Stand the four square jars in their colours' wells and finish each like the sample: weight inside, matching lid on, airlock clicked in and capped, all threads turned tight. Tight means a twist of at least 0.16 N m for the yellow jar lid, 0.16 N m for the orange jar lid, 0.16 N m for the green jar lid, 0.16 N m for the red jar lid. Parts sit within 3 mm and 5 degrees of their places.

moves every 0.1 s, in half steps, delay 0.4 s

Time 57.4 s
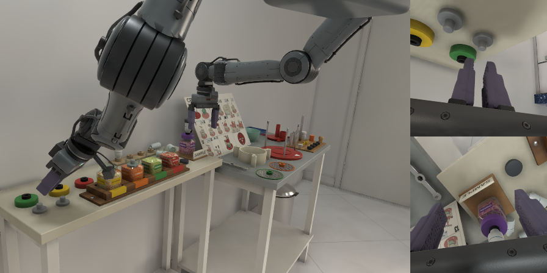C514 R503568548500600500415500447094e572502490 L407588426436577506491500400016e480505353

hold
hold
L491510500500500500509
L484520499
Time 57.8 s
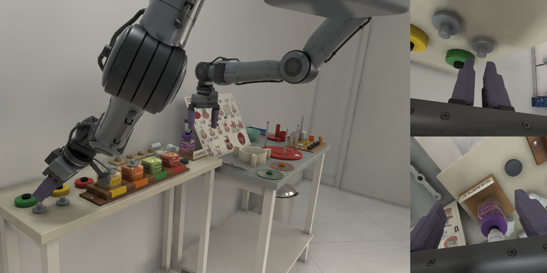C514 R503568548500600500415500447094e572502490 L405591427436577505493500400016e480506356

L483518501
L487514501
L494508501
hold
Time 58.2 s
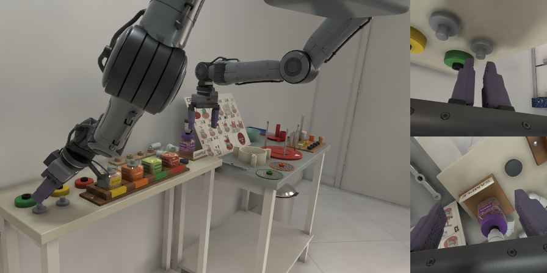C514 R503568548500600500415500447094e572502490 L404592426436577504493500400016e480507357

hold
hold
hold
L500502500500500500475
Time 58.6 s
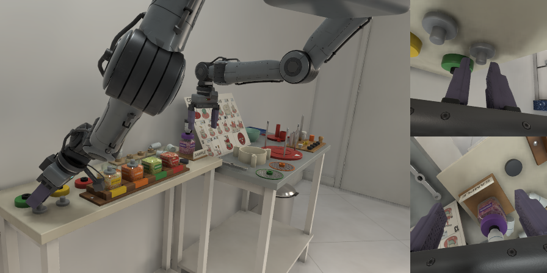C514 R503568548500600500415500447094e572502490 L402595426436577505493500400025e480508359

hold
L500500500
hold
hold
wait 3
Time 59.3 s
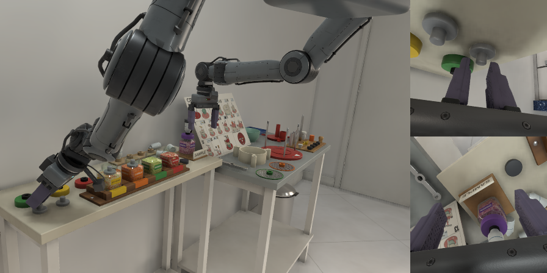C514 R503568548500600500415500447094e572502490 L402595426436577505493500400018e480508360

L500496500
L500490500
L501470502500504500500
L505442506498514496500e490476460
L514424516497522495500e488470450
L523416531497528495500e492472455
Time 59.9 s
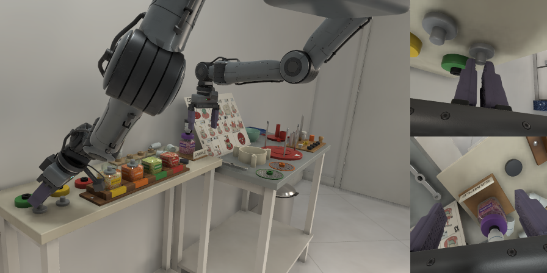C514 R503568548500600500415500447094e572502490 L402595426436577505493500400012e480508359

L540426548497530495500
L553442561500530496500
L561460573500532496500
L565478578498532496500
